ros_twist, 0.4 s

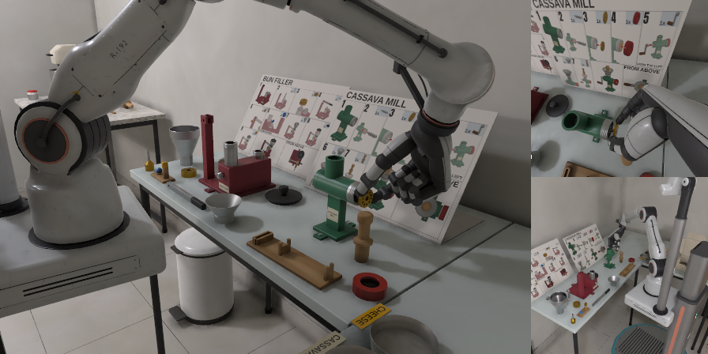R 583 -197 120, -48 47 -74, 86 11 -49, 18, tips 21 40 176, 22 93 178, 9 64 89, -15 61 80, -31 59 72. Base. Camera 18 -755 435, 47 81 -35, 87 -50 0

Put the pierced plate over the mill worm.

twist: {linear: {x: -0.001, y: 0.005, z: 0.001}, angular: {x: 0.00, y: 0.00, z: 0.00}}
gripper: {position: 0.002}
thumb: {thumb_x: 0.000, thumb_y: 0.000, thumb_z: 0.000}
index: {index_x: 0.000, index_y: 0.000, index_z: 0.000}
middle: {middle_x: 0.000, middle_y: 0.000, middle_z: 0.000}
ring: {ring_x: 0.000, ring_y: 0.000, ring_z: 0.000}
little: {little_x: 0.000, little_y: 0.000, little_z: 0.000}
cmd_vel: {linear: {x: 0.000, y: 0.000}, angular: {z: 0.000}}
